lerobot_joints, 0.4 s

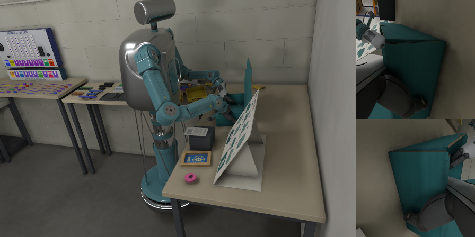R joints 29 41 -50 103 42 -42 -65, 487 -158 23, 68 -11 -72, -6 98 -21, 4, tips 20 38 123, 22 58 124, 5 56 124. L joints 11 21 -29 106 37 -49 -80, 469 93 29, 70 2 -71, 3 100 5, 3, tips 16 -30 124, 21 -47 125, 5 -47 124. Torso joints 346. Base. Camera 462 -1526 811, -19 86 -47, 98 16 -12
{"right_j1.pos": 28.6, "right_j2.pos": 40.8, "right_j3.pos": -50.3, "right_j4.pos": 103.5, "right_j5.pos": 41.7, "right_j6.pos": -42.0, "right_j7.pos": -65.3, "right_grip.pos": 4, "right_thumb_x.pos": 20.5, "right_thumb_y.pos": 38.4, "right_thumb_z.pos": 123.1, "right_index_x.pos": 21.6, "right_index_y.pos": 57.9, "right_index_z.pos": 124.5, "right_middle_x.pos": 4.8, "right_middle_y.pos": 56.0, "right_middle_z.pos": 123.7, "left_j1.pos": 10.9, "left_j2.pos": 20.8, "left_j3.pos": -28.8, "left_j4.pos": 106.1, "left_j5.pos": 36.7, "left_j6.pos": -48.6, "left_j7.pos": -80.4, "left_grip.pos": 3, "left_thumb_x.pos": 16.5, "left_thumb_y.pos": -29.5, "left_thumb_z.pos": 123.8, "left_index_x.pos": 20.9, "left_index_y.pos": -47.3, "left_index_z.pos": 124.7, "left_middle_x.pos": 5.0, "left_middle_y.pos": -47.0, "left_middle_z.pos": 124.0, "t1.pos": 345.6, "forward.pos": 0.0, "left.pos": 0.0, "turn_left.pos": 0.0}

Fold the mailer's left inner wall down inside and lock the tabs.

{"right_j1.pos": 28.2, "right_j2.pos": 41.2, "right_j3.pos": -50.3, "right_j4.pos": 103.3, "right_j5.pos": 41.1, "right_j6.pos": -40.6, "right_j7.pos": -66.1, "right_grip.pos": 0, "right_thumb_x.pos": 19.0, "right_thumb_y.pos": 56.1, "right_thumb_z.pos": 115.3, "right_index_x.pos": 20.2, "right_index_y.pos": 44.7, "right_index_z.pos": 119.6, "right_middle_x.pos": 4.5, "right_middle_y.pos": 51.7, "right_middle_z.pos": 121.9, "left_j1.pos": 9.5, "left_j2.pos": 20.2, "left_j3.pos": -30.0, "left_j4.pos": 104.0, "left_j5.pos": 31.7, "left_j6.pos": -45.1, "left_j7.pos": -82.9, "left_grip.pos": 0, "left_thumb_x.pos": 19.4, "left_thumb_y.pos": -65.2, "left_thumb_z.pos": 106.9, "left_index_x.pos": 17.9, "left_index_y.pos": -23.1, "left_index_z.pos": 110.6, "left_middle_x.pos": 4.8, "left_middle_y.pos": -36.6, "left_middle_z.pos": 117.5, "t1.pos": 344.4, "forward.pos": 0.0, "left.pos": 0.0, "turn_left.pos": 0.0}
